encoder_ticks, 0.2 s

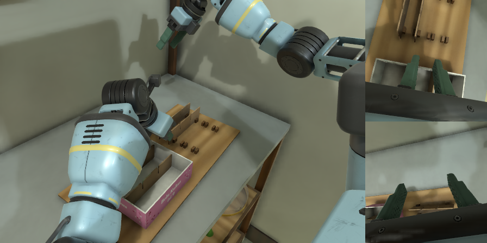R joints 91 13 -27 50 -133 85 3, 736 -201 248, 42 33 -85, 25 -94 -24, 70. L joints 69 16 -50 89 64 -78 153, 531 -9 114, 11 -57 -81, -98 -20 1, 24. Torso joints 461. Base. Camera 140 345 559, 54 -58 -61, -70 -71 6
3082,2198,1736,2614,533,3019,2086,70,2829,2235,1480,3057,2782,1162,3791,24,461,0,0,2048

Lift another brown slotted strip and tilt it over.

3082,2198,1736,2615,533,3019,2086,70,2874,2151,1454,2934,2767,1197,3773,24,461,0,0,2048
